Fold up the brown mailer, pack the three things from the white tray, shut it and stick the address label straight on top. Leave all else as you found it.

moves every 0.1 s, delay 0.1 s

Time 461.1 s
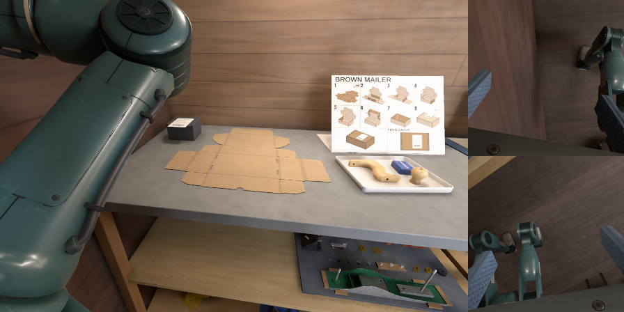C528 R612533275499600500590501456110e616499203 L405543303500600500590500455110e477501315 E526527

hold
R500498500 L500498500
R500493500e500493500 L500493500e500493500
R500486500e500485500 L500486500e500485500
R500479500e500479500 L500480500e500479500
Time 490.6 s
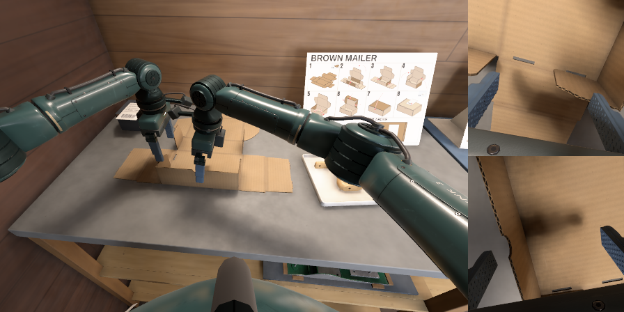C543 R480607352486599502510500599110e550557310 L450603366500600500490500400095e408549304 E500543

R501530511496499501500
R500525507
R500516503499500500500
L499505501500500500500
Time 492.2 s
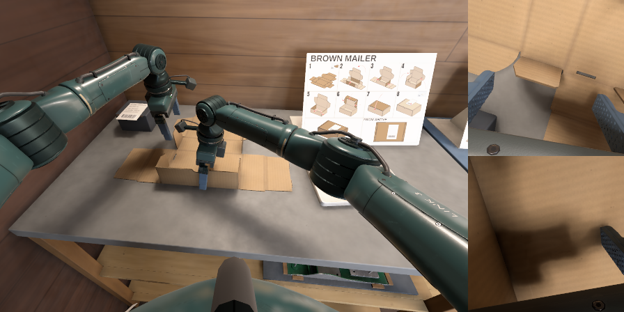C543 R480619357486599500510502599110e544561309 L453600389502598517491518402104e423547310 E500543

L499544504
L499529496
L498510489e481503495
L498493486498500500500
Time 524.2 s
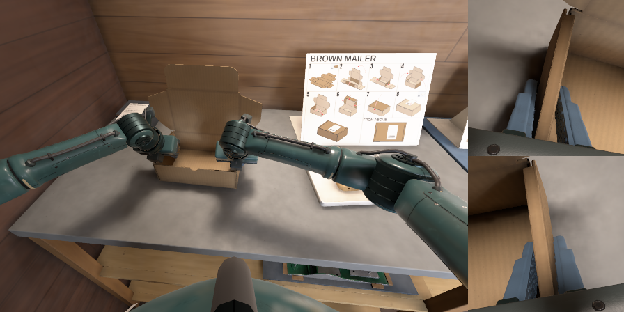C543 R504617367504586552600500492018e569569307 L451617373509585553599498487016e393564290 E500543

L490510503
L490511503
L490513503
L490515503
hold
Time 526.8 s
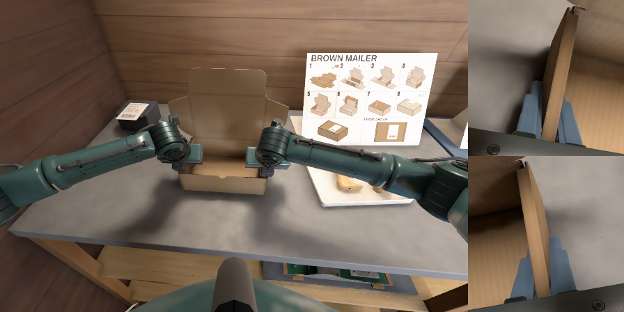C543 R526616359504585552600499494009e589567301 L471617362505585552600500490009e402567295 E500543

R525503490501496501500 L523503491
R513503495 L512503497
R505503498502497501511 L503503500501498500511
hold
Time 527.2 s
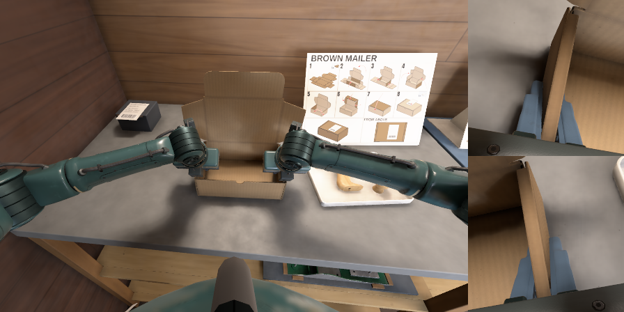C543 R534616356503586552600499496009e599566295 L479617358504585552600500492009e408569298 E500543

R500503499
hold
L500503501
hold
hold
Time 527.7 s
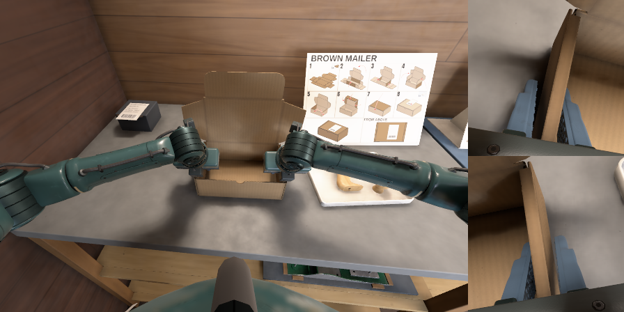C543 R534616356501585553600500498020e600566294 L479617359504585552600500493020e409569298 E500543

hold
R501484493501500500514 L500491497501499500514
R501463487e508483501 L500479493
R500448487 L500469491
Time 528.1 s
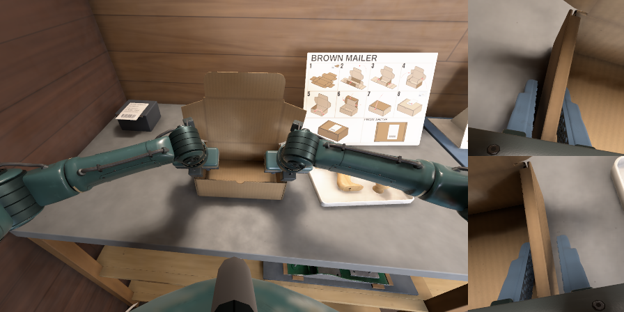C543 R534612354502585552600500497029e600566294 L479615357503585552600500494024e408569298 E500543

R499447489 L500468490
R499447491 L500469493e496484504
R502451492499500500526 L500469495
R519473492497499500500 L500468495
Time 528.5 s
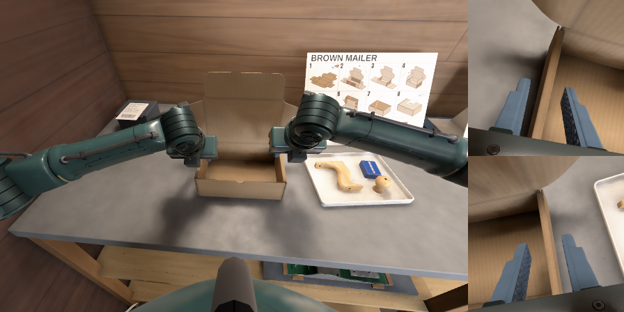C543 R534590350501585553600500498038e603557295 L479602354503585553600500494034e406564299 E500543

R538497493494499500500 L499468495500502499500
R549511492489499500500e533495471 L498469498500513499500
R550513491486499500500e529493472 L494471502500524500500
R548511490485499500500 L488476505501532499500
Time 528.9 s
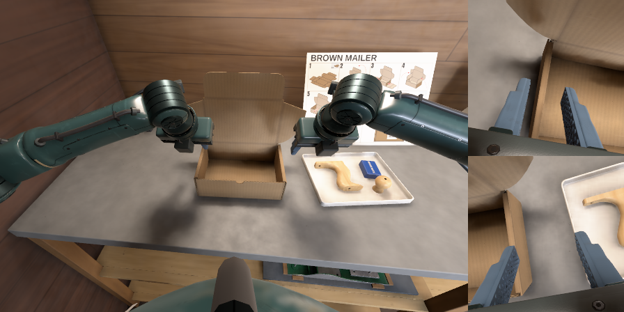C543 R549589346500590543600500499060e612553289 L478589353510585552598499482034e404558300 E500543

R548512490485498500500 L483481508501536499500
R549512490485498500500 L480485510502538499500
R549512490485499500500 L479487510502539499500
R549511490488499499500 L478488509502538499500
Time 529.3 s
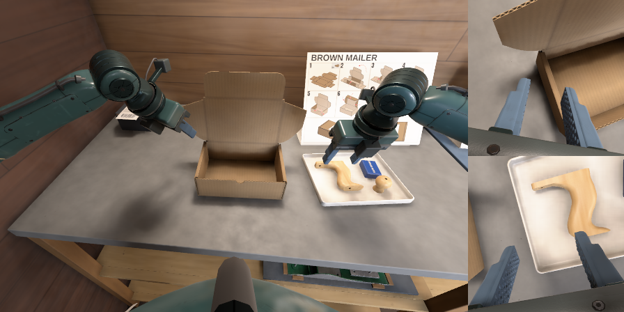C543 R570593342499597523600500502060e621550278 L471581356536583542577499437034e392554292 E500543

R546510491491499499500 L478488508501538499500
R530507495 L477488507501539499500
R512503498498500500500 L477488507502539498500
L476489508502539498500e515490515
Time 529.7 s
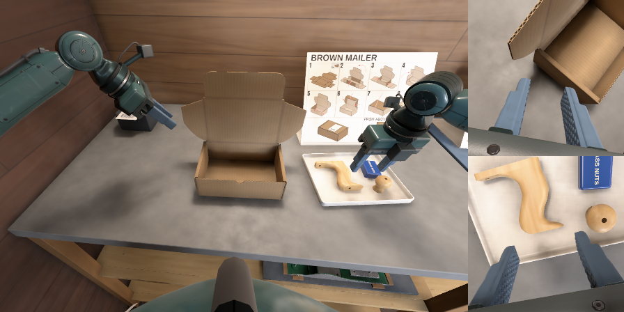C543 R585596339499599513600500503060e626550270 L461575360554582518534499406034e390553290 E500543

L478489507502536499500
L486492504502523500500
L495498501501509500500
hold
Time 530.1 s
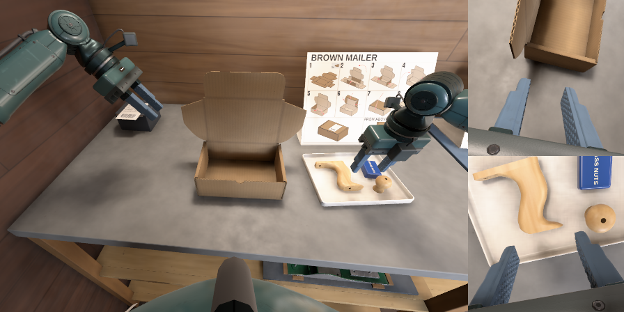C543 R585596339500599512600500503060e626550270 L453572363559581497494501400034e396549296 E500543

hold
hold
hold
L500500499
hold
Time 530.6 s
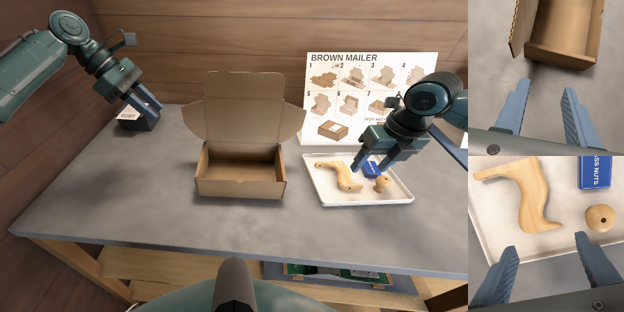C543 R585596339500599512600500503060e626550270 L454572363559581497493501400034e397549297 E500543

hold
hold
R498508512500505500500
R496516524500509500500
